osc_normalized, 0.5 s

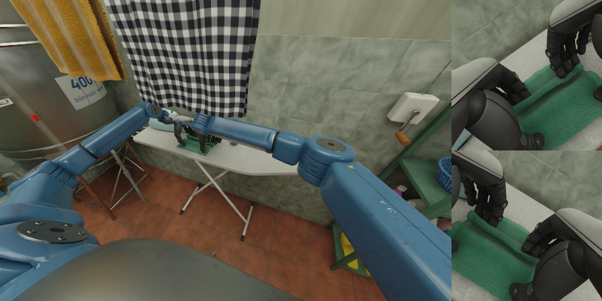R 730 395 907, 2 17 -98, 100 7 3, 66, tips 21 24 177, 30 111 178, 6 111 178, -18 111 173, -39 115 155. L 738 519 906, -1 -19 -98, -98 22 -3, 70, tips 21 -23 176, 30 -113 178, 6 -116 178, -18 -114 173, -38 -115 155. Camera 136 37 1460, 70 28 -66, 37 -93 0

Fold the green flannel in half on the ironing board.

[0.017, 0.003, -0.003, 0.000, 0.000, 0.000, -0.18, -0.003, -0.035, 0.001, 0.000, 0.011, 0.000, 0.001, 0.024, 0.001, 0.000, 0.013, 0.000, -0.001, 0.008, -0.003, 0.018, -0.006, -0.004, 0.000, 0.000, 0.000, -0.25, -0.003, 0.044, 0.000, -0.003, -0.011, 0.003, 0.000, -0.014, 0.003, 0.000, -0.014, 0.000, -0.004, -0.031, 0.001]
